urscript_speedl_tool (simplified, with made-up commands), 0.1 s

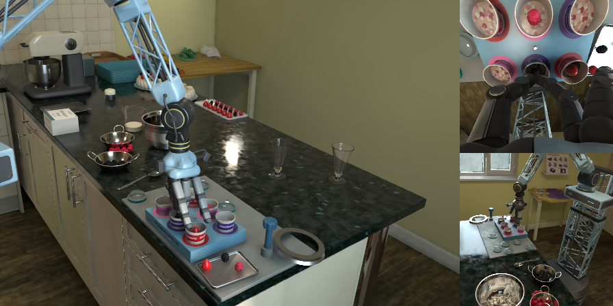R -114 664 1103, 1 100 -4, 54 -4 -84, 0, tips 0 -13 176, 30 116 165, 0 7 179, -30 116 164. Camera 782, 2 41 91, 100 -5 0

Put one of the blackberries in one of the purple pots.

speedl(in_tool([0.002, 0.001, -0.014, 0.00, 0.00, 0.00]), a=5)
rq_move(255)
set_thumb([0.000, 0.000, 0.000])
set_index([0.000, 0.000, 0.000])
set_middle([0.000, 0.000, 0.000])
set_ring([0.000, 0.000, 0.000])
